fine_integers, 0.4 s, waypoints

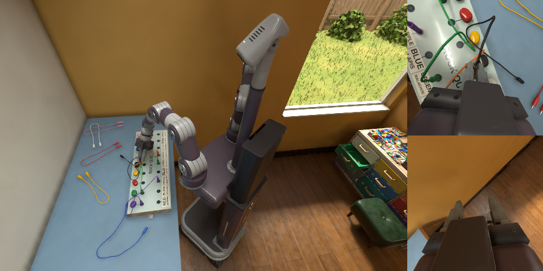R 235 -517 259, 26 -48 -84, -95 -28 -13, 60. L 439 229 80, -19 54 -82, 94 34 0, 11. Base. Camera -296 585 1043, 44 -56 -70, -76 -65 5
23491,-51713,25908,22124,-17276,7651,6030,43885,22925,8038,-14926,-21379,-4715,1132,0,0,0

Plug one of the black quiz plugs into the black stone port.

23514,-51644,25941,22124,-17280,7648,6030,42673,21881,9038,-14942,-21401,-4712,25,-1,3,0
